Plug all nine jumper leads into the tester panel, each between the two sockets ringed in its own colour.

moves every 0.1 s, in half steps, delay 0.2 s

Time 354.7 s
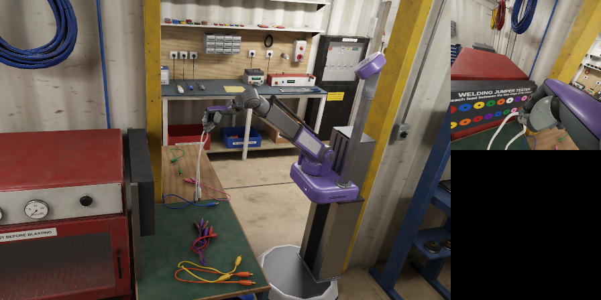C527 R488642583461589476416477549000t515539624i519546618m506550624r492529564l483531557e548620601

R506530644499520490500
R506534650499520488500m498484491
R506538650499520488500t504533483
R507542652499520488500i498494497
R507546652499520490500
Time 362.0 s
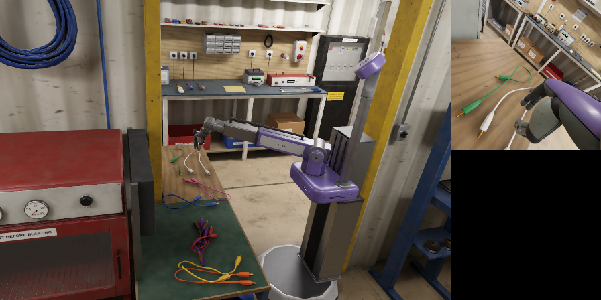C527 R473746735497599485452511587027t515526622i524569623m506568623r491532578l482532570e516695711

R518492352486484499500t500506499i500498500m500497499r500499499l501500500
R518494350484484500500t500500501i500501500m500499500
R518496350484484500500t500501500i500499500m500499500
R516498352484484498500t500507498i500496499m500496499r500499498l500500499
R514498348484484498500t500501500i500500501m500500501r500500499l500500501
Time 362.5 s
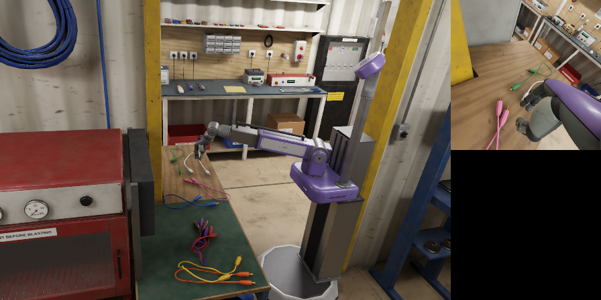C527 R477744697499597474441520578022t515529622i524568623m506566622r491531578l482532570e523693687

R514500352486486497500i500501500m500501500
R514500348486486497500t501508498i499497499m500496499r500500498l501500499
R512502352485486495500t500498501i500499500m500501500r500500501l500501501
R510504350484484496500r500500501
R510506350483484494500m500503501r500500501
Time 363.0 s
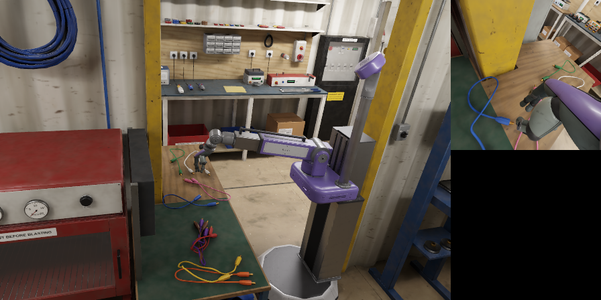C527 R481744658505593464432530567014t516535621i523565622m506563622r491531577l482532569e525692661

R508506351483486494500
R504508351483486494500
R502512351485488493500
R498518352485488493500
R494524352485488493500
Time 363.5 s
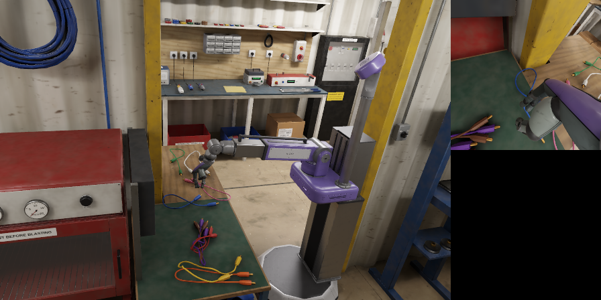C527 R484745620516587454426542553021t515530622i524566623m506566623r491531579l482533570e522694636

R488532354485488493500
R482542357487490493500
R483556365487492493500
R486568379489494495500
R497570406
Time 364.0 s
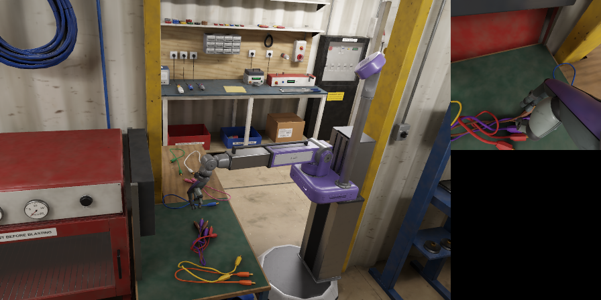C527 R482753582526581447425551541021t515530622i524566623m506566623r491531579l482533570e513702610

R503566431496498498500
R508550457
R508530477
R507512491
hold
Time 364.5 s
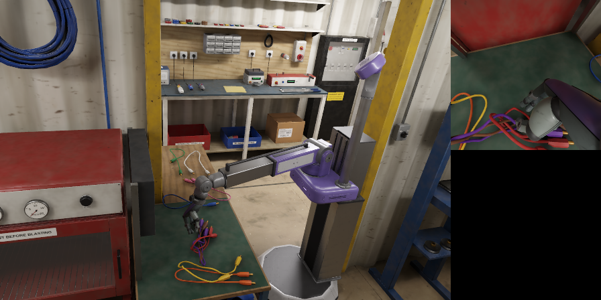C527 R482769562529578444425555537021t515530622i524566623m506566623r491531579l482533570e512715596

R500498504
hold
hold
hold
R504502498
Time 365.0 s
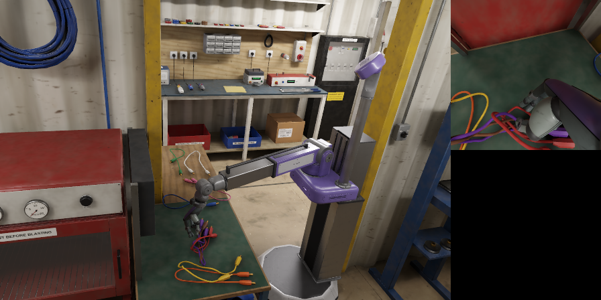C527 R482770561529578444425555537021t515530622i524566623m506566623r491531579l482533570e512716596

R505510493
R507516489
R509518487
R511518487
R509518487
R507514491
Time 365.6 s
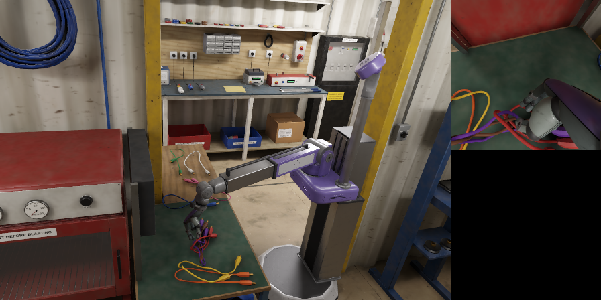C527 R483774558529578444425555537021t515530622i524566623m506566623r491531579l482533570e513719593

R506508495t500503500i500497500m500499500
R504500498t500506500i500493499m500495500
R504496500t500506500
Rt500505500i500495499m500495500
Rt500504500i500496499m500495500
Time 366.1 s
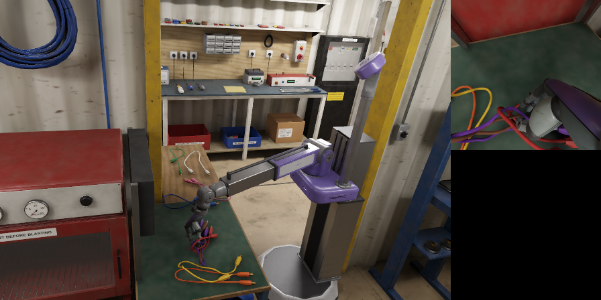C527 R485777556529578444425555537014t515533622i524562623m506563623r491531579l482533570e514721591

R502496502t500504500i500496499m500495500
Rt500505499m500495500
Rt500505500i500499500m500495500
Rt500505500i500497500m500495500
Rt500505499m500494499
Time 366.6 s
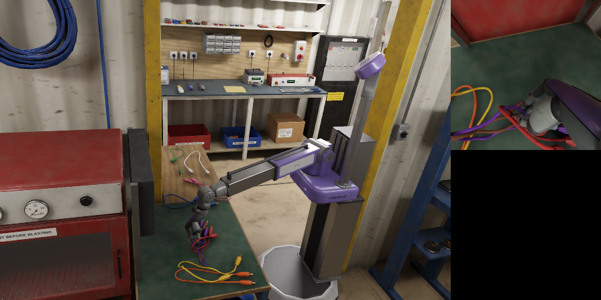C527 R485777556529578444425555537002t515539622i524556621m507556623r491531579l482533570e514721591

Rt500502499i500495499m500493499
Ri500495499
Ri500495499m499497499
Ri499495498m499497498
Rt501514495i498495498m498491496r500500498l501500499
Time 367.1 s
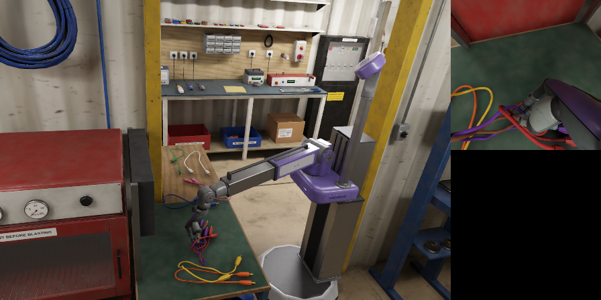C527 R485777556529578444425555537001t515537623i525553621m507553624r491531579l482533570e514721591

Rt502524489i497490496m498486493r500499496l501499496
R500492504t504533482i496486494m498481490l502499496
R501482508500500502500r500499496l502499496
R501462512502500504500r500499496l502500496
R502434518507498505500i494491496r500499496l501499496
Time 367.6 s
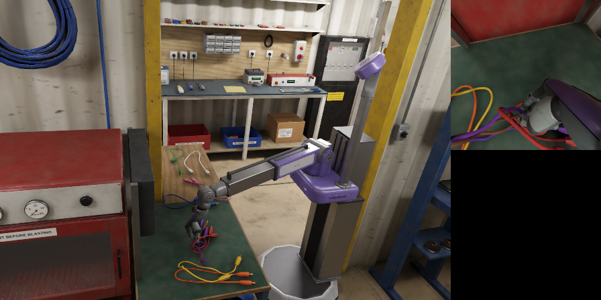C527 R485776556529578444425555537000t515539622i526549619m505552624r492530576l483532567e514720592

R502408524509496509500r500499496l501499496
R504382526511494513500t505531483i495489495m498482490r500499496l500499496
R508366525514494517500r500499496l500500496
R510360523516494519500t506531484i499487494r500499496
R512360521516494521500r500499496l500500498
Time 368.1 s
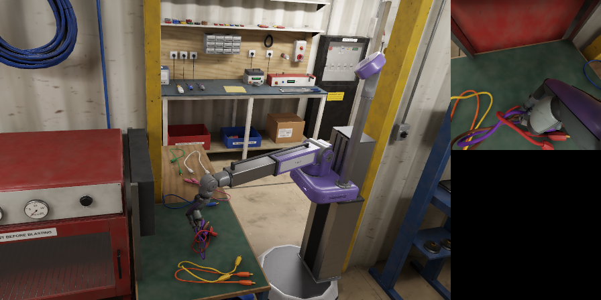C527 R485755561524584451420546538000t513540622i520550620m506551624r492529570l484530561e519699593

R514360519516492521500r500500496l500500498
R514360519516492523500r500500496
R514358519516494523500
R514360517516496525500r500500497
R513362515514494525500
